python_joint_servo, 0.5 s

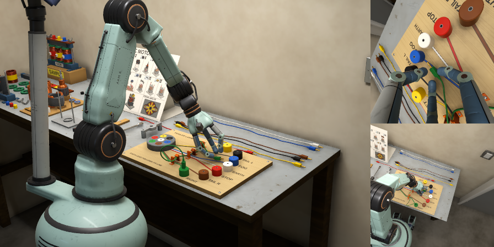R joints 8 9 132 -56 34 -57, 337 -175 51, 7 -50 -86, -11 85 -51, 24, tips 0 -20 146, 18 10 147, -18 10 147. Torso joints 241. Base. Camera -943 -977 782, 75 54 -38, 57 -82 -5
arm.servo_j([0.144, 0.150, 2.310, -0.986, 0.594, -0.988])
arm.gripper.move(0.024)
arm.move_thumb(0.000, -0.020, 0.146)
arm.move_index(0.018, 0.010, 0.147)
arm.move_middle(-0.018, 0.010, 0.147)
torso.move(0.241)
base.move(0.000, 0.000, 0.000)

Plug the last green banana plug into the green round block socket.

arm.servo_j([0.117, 0.119, 2.311, -0.942, 0.627, -1.014])
arm.move_index(0.018, 0.010, 0.146)
